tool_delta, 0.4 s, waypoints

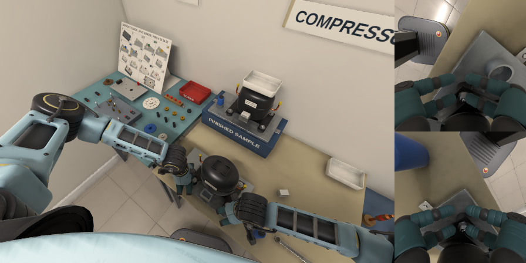R 132 665 113, -5 99 14, -95 -1 -30, 15, tips 19 -15 109, 19 15 109, -19 16 109, -19 -15 109. L -38 667 228, 15 99 -1, 7 0 100, 14, tips 19 15 109, 19 -15 109, -19 -15 109, -19 16 109. Base. Camera 1493, 0 80 59, 100 0 0

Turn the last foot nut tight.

R498517501500500500501i500500500m500498499r500501500 L496519501501500500499t500500500i500500500m500500500r500498500 B500500500
